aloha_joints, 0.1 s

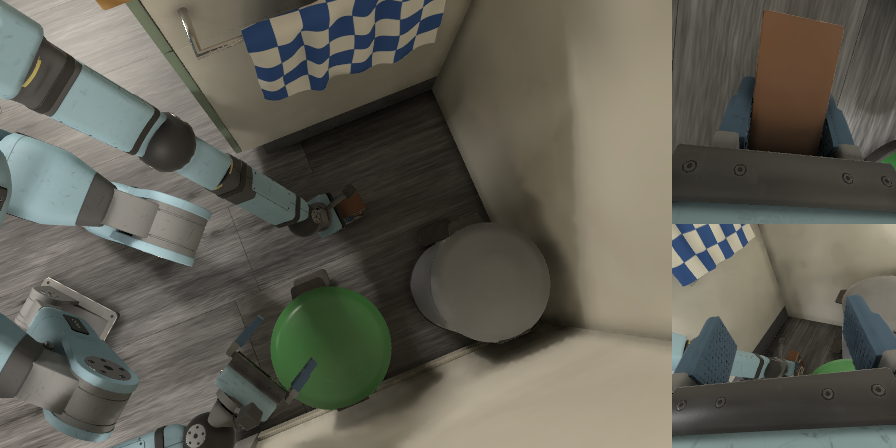R joints 17 11 -42 98 -96 35 -56, 520 82 654, 26 96 -7, 96 -27 -8, 94. L joints 17 4 -11 22 131 30 101, 492 382 127, 36 42 -83, 76 -65 0, 45. Torso joints 73. Camera 570 187 1504, -6 11 -99, 92 39 -1
[0.300, 0.066, -0.193, 0.389, 2.287, 0.519, 1.763, 0.48, 0.301, 0.197, -0.737, 1.704, -1.681, 0.607, -0.985, 1.00, 0.073]

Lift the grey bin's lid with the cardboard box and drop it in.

[0.287, 0.092, -0.201, 0.471, 2.393, 0.547, 1.672, 0.37, 0.300, 0.198, -0.737, 1.706, -1.681, 0.607, -0.984, 1.00, 0.073]
